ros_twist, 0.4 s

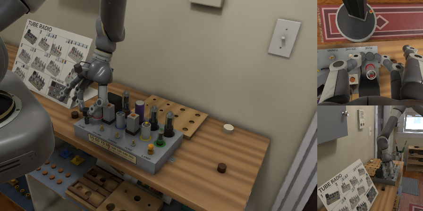R 376 263 113, -39 -4 -92, -22 97 5, 21, tips 0 -24 176, 30 98 175, 0 20 178, -30 97 175. Base. Camera 53 -463 610, 57 63 -52, 77 -63 7

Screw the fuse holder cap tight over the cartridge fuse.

twist: {linear: {x: 0.001, y: 0.001, z: -0.015}, angular: {x: 0.00, y: 0.00, z: 0.00}}
gripper: {position: 0.006}
thumb: {thumb_x: 0.000, thumb_y: 0.000, thumb_z: 0.000}
index: {index_x: 0.000, index_y: 0.003, index_z: -0.003}
middle: {middle_x: 0.000, middle_y: 0.000, middle_z: 0.000}
ring: {ring_x: 0.000, ring_y: 0.000, ring_z: 0.000}
cmd_vel: {linear: {x: 0.000, y: 0.000}, angular: {z: 0.000}}
